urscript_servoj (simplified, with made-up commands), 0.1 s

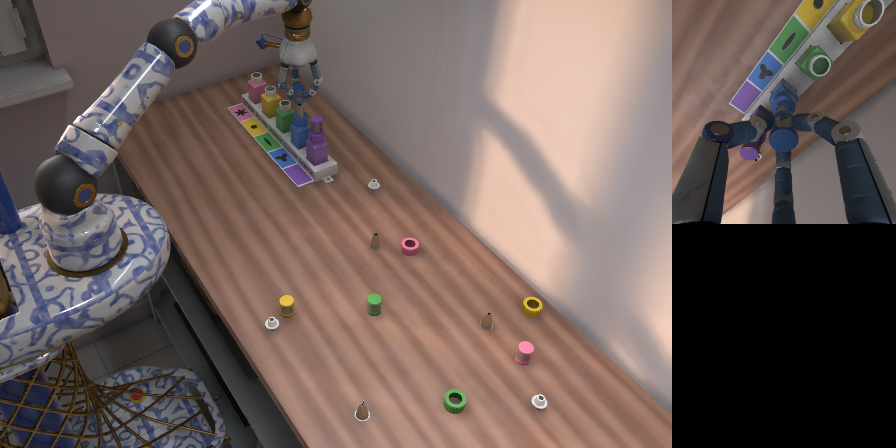R joints -23 56 -18 42 15 84 0, 654 179 186, -1 1 -100, 98 19 -1, 23, tips 0 -19 146, 16 10 146, -18 10 146. Torso joints 577. Base. Camera -40 -1102 1110, 39 62 -69, 85 -53 1
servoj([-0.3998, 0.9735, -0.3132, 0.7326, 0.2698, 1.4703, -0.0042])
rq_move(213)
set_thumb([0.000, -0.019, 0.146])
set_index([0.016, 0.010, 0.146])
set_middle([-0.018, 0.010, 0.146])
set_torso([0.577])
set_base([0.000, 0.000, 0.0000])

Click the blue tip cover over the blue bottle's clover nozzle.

servoj([-0.4014, 0.9723, -0.3129, 0.7491, 0.2697, 1.4555, -0.0066])
rq_move(241)
set_thumb([0.000, -0.006, 0.140])
set_index([0.002, 0.000, 0.138])
set_middle([-0.004, 0.000, 0.137])
set_base([0.000, 0.000, 0.0001])
